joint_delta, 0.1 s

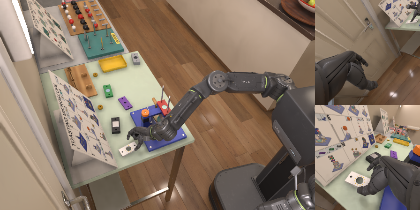R joints 99 15 -124 56 65 -62 137, 749 -192 45, 49 17 -86, 33 -94 0, 35, tips 13 7 105, 13 72 105, 5 36 62, -8 34 56, -18 33 50. L joints 143 66 -110 112 95 -81 43, 471 280 292, 0 0 -100, -100 4 0, 33, tips 13 -8 105, 12 -70 105, 5 -37 62, -9 -34 56, -18 -32 50. Torso joints 609. Base. Camera 864 415 1046, -22 -61 -76, -96 26 6

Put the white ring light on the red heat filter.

R488495498488496504505499t500500500m500501500r500500501l500500500 L500500500500500500500499t500500500i500500500m500500500r500500500l501500499 B500500500
